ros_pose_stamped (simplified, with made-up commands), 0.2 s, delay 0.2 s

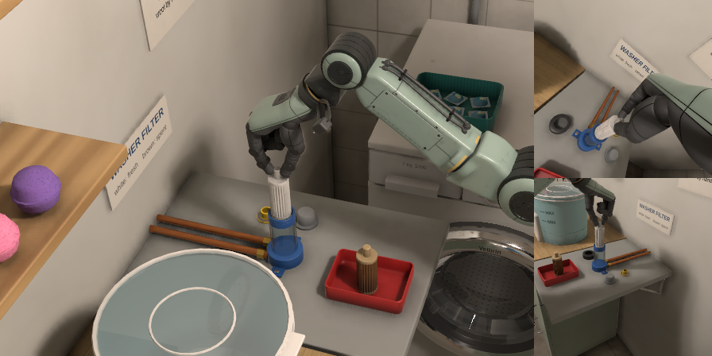R 681 -14 219, 2 -1 -100, 100 0 2, 0, tips 19 43 148, 21 71 150, 9 53 76, -13 51 67. Base. Camera 191 1058 1198, 33 -69 -65, -93 -37 -8
pose: {position: {x: 0.6807, y: -0.0143, z: 0.2191}, orientation: {x: 0.707, y: 0.707, z: 0.004, w: 0.009}}
gripper: {position: 0.0001}
thumb: {thumb_x: 0.0192, thumb_y: 0.0428, thumb_z: 0.1484}
index: {index_x: 0.0214, index_y: 0.0707, index_z: 0.1497}
middle: {middle_x: 0.0086, middle_y: 0.0532, middle_z: 0.0759}
ring: {ring_x: -0.0135, ring_y: 0.0513, ring_z: 0.0673}
base: {forward: 0.0000, left: 0.0000, turn_left: 0.000}

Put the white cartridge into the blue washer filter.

pose: {position: {x: 0.6805, y: -0.0142, z: 0.1708}, orientation: {x: 0.706, y: 0.708, z: 0.005, w: 0.010}}
gripper: {position: 0.0000}
thumb: {thumb_x: 0.0203, thumb_y: 0.0520, thumb_z: 0.1456}
index: {index_x: 0.0222, index_y: 0.0627, index_z: 0.1474}
middle: {middle_x: 0.0086, middle_y: 0.0532, middle_z: 0.0758}
ring: {ring_x: -0.0134, ring_y: 0.0509, ring_z: 0.0679}
base: {forward: 0.0001, left: 0.0000, turn_left: 0.000}
